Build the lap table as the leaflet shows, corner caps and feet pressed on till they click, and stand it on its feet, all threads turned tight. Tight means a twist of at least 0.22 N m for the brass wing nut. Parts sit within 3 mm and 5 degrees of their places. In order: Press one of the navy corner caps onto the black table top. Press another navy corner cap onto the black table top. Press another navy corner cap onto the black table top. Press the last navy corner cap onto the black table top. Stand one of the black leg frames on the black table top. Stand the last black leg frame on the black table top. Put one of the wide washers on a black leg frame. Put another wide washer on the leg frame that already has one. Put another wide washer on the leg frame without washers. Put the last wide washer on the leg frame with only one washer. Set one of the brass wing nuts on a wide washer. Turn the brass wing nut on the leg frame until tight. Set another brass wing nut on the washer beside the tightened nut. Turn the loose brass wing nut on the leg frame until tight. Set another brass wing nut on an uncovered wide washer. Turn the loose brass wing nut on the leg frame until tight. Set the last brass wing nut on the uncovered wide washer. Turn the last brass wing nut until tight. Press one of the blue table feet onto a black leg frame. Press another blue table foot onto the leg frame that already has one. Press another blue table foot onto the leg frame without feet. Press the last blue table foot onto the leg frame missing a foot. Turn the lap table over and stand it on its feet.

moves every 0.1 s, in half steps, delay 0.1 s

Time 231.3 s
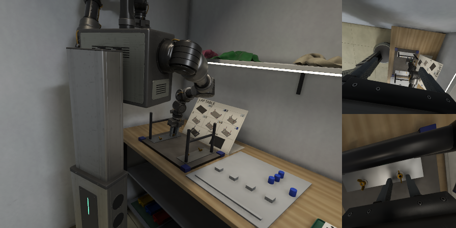C517 R512636573489599513577500563037e548541517 L448487585500600500583500556110e394422549

R476500465
R463500482
R458500500
R454500532
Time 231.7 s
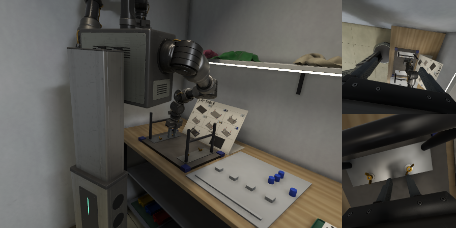C517 R507636567489599513577500563037e551542516 L449486584499600500583501556110e394422549

R457500554
R484498555
R522498538
R541500520
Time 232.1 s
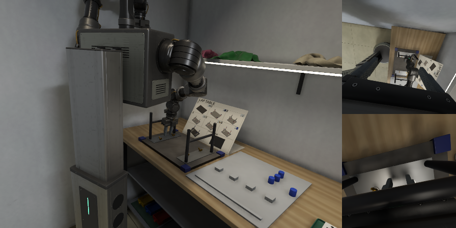C517 R502636576490599513577500563036e539541521 L448487585500600500583500556110e394422549

R544500501
R546500471
R541500447
R516500445
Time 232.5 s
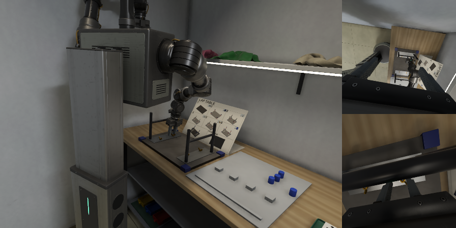C517 R510636574489599513577500564037e544541519 L448487585500600500583500556110e394422549

R480500460
R462500480
R457500498
R454498529
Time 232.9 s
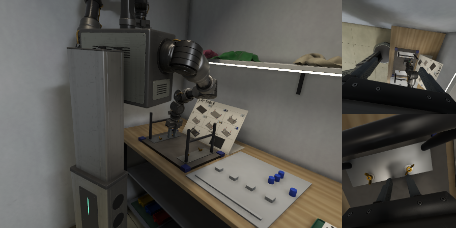C517 R507636568490599513577500563037e551542516 L449486584500600500583501556110e394422549

R460498555
R486498556
R520500540
R540500519
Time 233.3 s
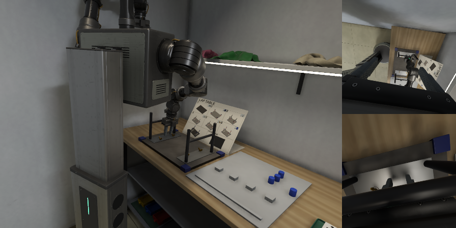C517 R502636577489599513577500563036e539541521 L448486584500600500583500556110e394422549

R544500501
R547500470
R541500447
R517500444
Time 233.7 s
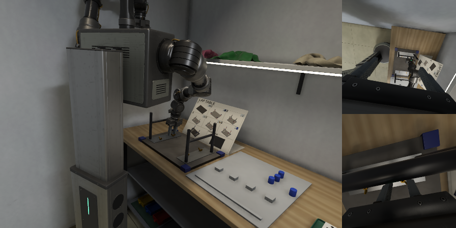C517 R510636574489599513577500564037e544541519 L448487585500600500583500556110e394422549

R480500460
R462500480
R457500498
R454498529
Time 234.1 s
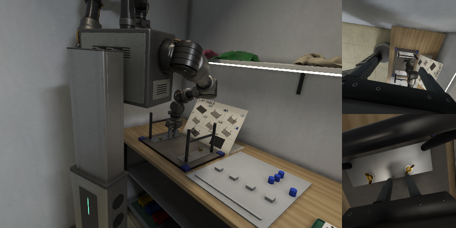C517 R507636568489599513577500563037e550542516 L449486584500600500583501556110e394422549

R460498555
R487498555
R522500538
R540500519
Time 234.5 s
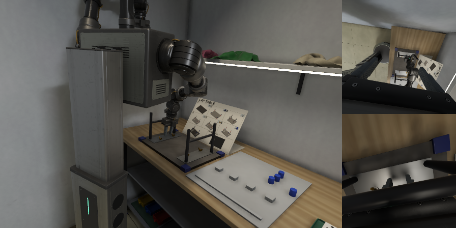C517 R502636577489599513577500563036e539541521 L448486584500600500583500556110e394422549

R539500504
R536500489
R525500480
R516500484
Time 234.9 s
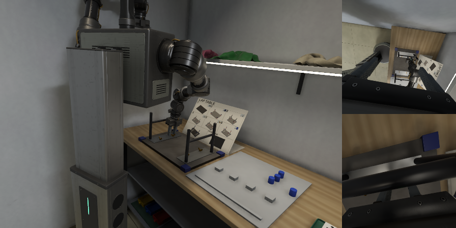C517 R509636577489598513577500564036e542540520 L449486584500600500583500556110e394422549

hold
hold
hold
R509500482
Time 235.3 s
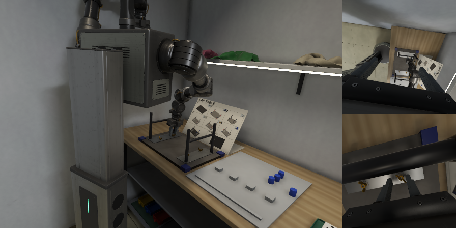C517 R510636575489599513577500563037e545541519 L449486584500600500583500556110e394422549

R517500464
R500500458
R477500467
R460500481
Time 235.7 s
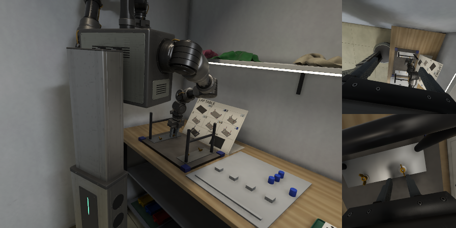C517 R511636569489599514577500563037e551541516 L449486584500600500583501556110e394422549

R457500498
R454500529
R460498555
R487498555
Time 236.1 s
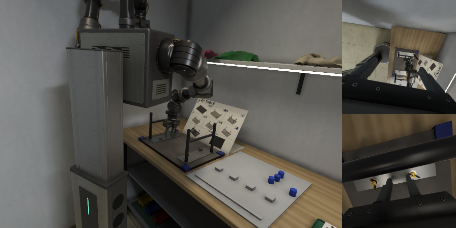C517 R503636571490599513577500563037e546542518 L449486584500600500583500556110e394422549

R522500538
R540500519
R541500503
R536500489
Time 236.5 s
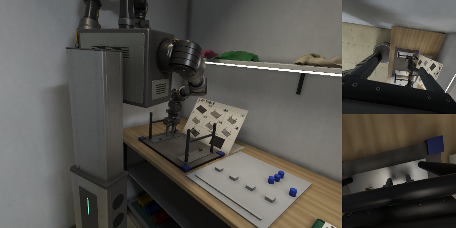C517 R506636578489599513577500563036e539541521 L448486584500600500583500556110e394422549

R525500483501496502500
R516502491506476505500
R506506505512454514492
R500506507515444519500
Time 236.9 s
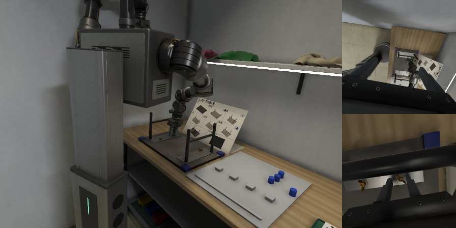C517 R510637576485598515569500572037e546540518 L448486584500600500583500556110e394422549

R499504503513444518464
R499502498508462512500
R500500500
R499500498501498502500
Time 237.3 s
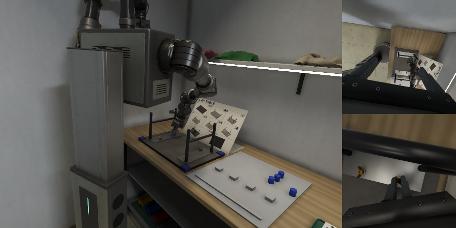C517 R510637577470594515543500590012e550540517 L449486584500600500583500556110e394422549

hold
hold
hold
R500500500500516500500
R500500500500532500500
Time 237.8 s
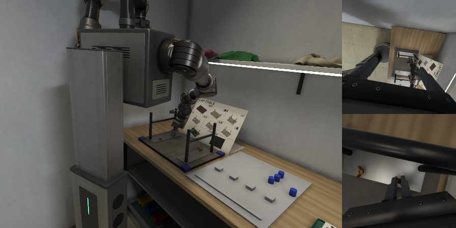C517 R510637577469594515543500590012e550540517 L449486584500600500583500556110e394422549

R500500500500540500500
R500500500498540501500
R500500500498540501500
R500500500500540500500
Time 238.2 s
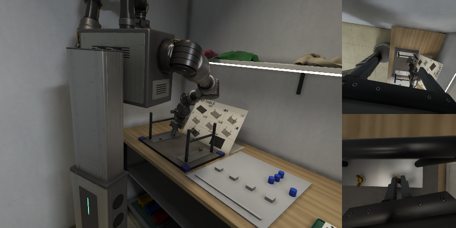C517 R510637577474594522564500577012e554543514 L449486584500600500583500556110e394422549

R500500500500540500500
R500500500499542503500
R500500500499542503500
R500500500500540500500
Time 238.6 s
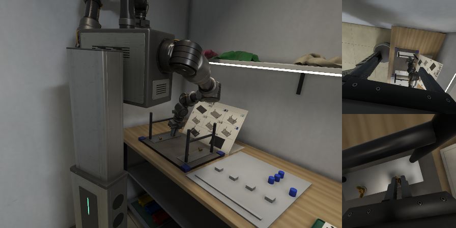C517 R511637577481594528583500556012e555546511 L449486584500600500583500556110e394422549

R500500500500530500500
R500500500500522500500
R500500500498518501500
R500500500498516501500
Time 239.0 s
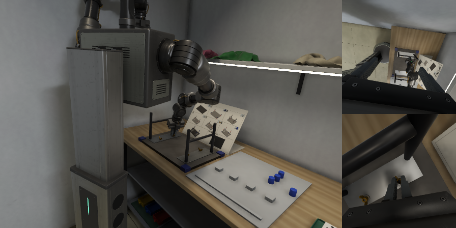C517 R511637577488594532593499537012e555548510 L449486584500600500583500556110e394422549

R500500500500496500500
hold
hold
hold
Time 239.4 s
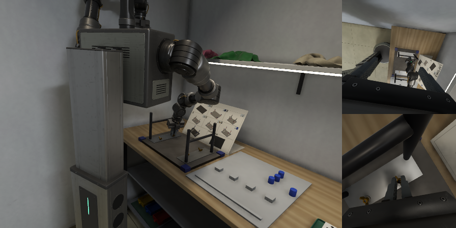C517 R511637577488594532593500536012e554548510 L449486584500600500583500556110e394422549

hold
R500500500502498499518
hold
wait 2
R500490500
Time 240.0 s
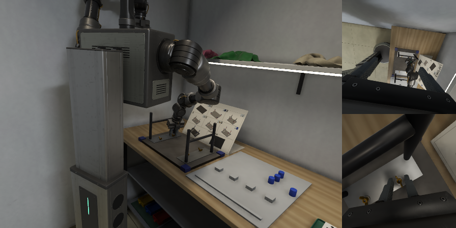C517 R511637577488594532593499536030e555548510 L449486584500600500583500556110e394422549

R500474500
R508464497498504501500
R525464490496514501500
R553472478491528501500
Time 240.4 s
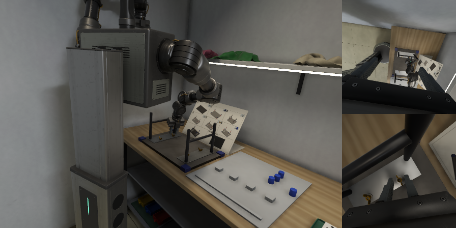C517 R511633577488594532593500536030e557546510 L449486584500600500583500556110e394422549

R584482466487538502500
R607492455485546503503
R618494450483548504500
R620498446481550504504
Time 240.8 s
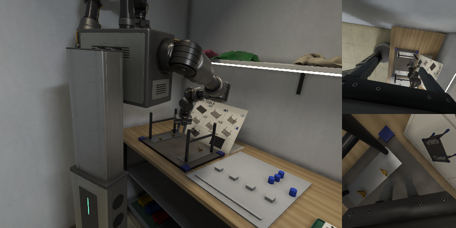C517 R527629571494596527599503511031e566544505 L448486584500600500583500556110e394422549

R619496444479550505500
R615496442479550508500
R616494439477552509500
R611494432479554508504e547476463
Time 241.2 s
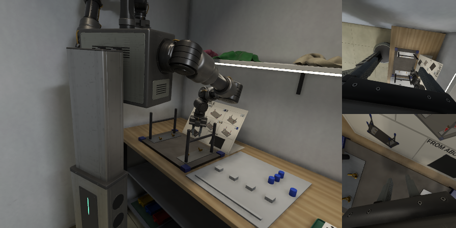C517 R552628559497599514596506474035e578542496 L449486584500600500583500556110e394422549

R606494429481552508500e550466460
R602496422483550507500e549472451
R592498419486548507500e545486442
R587498415487548506503e545488432
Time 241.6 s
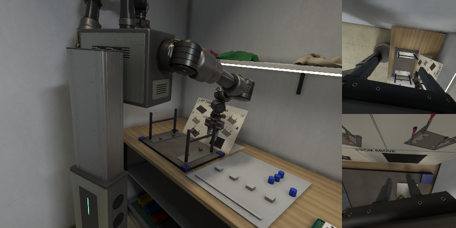C517 R574627543494600502579506439039e588536487 L449486584500600500583500556110e394422549

R584496410490550507500e547488424
R580496405493550507500
R577498400493550507500
R576498396493550507500
